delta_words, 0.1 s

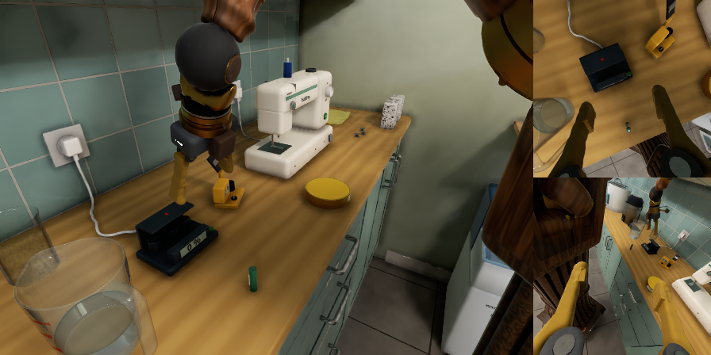R 500 106 552, -80 38 -46, -51 -3 86, 100. L -108 230 425, -20 92 33, 64 -14 75, 89. Camera 416, -1 48 88, 100 1 0

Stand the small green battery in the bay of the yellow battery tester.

R right 0 tipaway 0 L right 9 down 12 near 3 tipnear 4 ccw 11 tipleft 1 close 4
